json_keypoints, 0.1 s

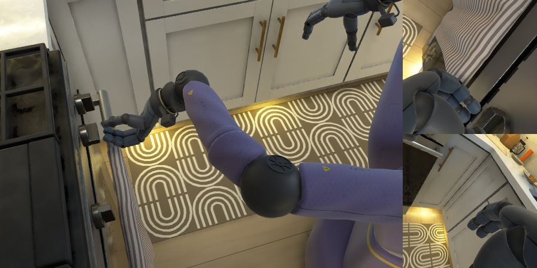R 461 -27 925, 0 0 -100, 100 0 0, 83, tips 17 -11 104, 26 92 107, 7 92 107. L 799 359 832, 83 55 4, -2 -5 100, 17, tips 16 -24 105, 26 -57 107, 7 -57 107. Camera 397 704 1500, 27 -52 -81, -88 -47 0
{"right": {"points": [460.8, -26.6, 1044.9, 409.3, -26.9, 925.0, 511.9, -26.8, 924.8], "thumb": [16.7, -10.8, 104.2], "index": [26.3, 91.7, 106.6], "middle": [7.2, 91.7, 106.6]}, "left": {"points": [699.1, 292.5, 826.8, 798.7, 357.9, 850.5, 799.3, 359.8, 813.2], "thumb": [16.5, -24.4, 104.9], "index": [26.3, -57.4, 106.6], "middle": [7.2, -57.4, 106.6]}}

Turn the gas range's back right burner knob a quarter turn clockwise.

{"right": {"points": [461.3, -26.9, 1044.6, 409.8, -27.1, 924.7, 512.4, -27.1, 924.6]}, "left": {"points": [674.4, 266.7, 832.1, 773.5, 331.5, 873.0, 774.7, 335.2, 801.4], "thumb": [16.5, -5.4, 105.9], "index": [26.3, -76.4, 106.6], "middle": [7.2, -72.4, 106.6]}}
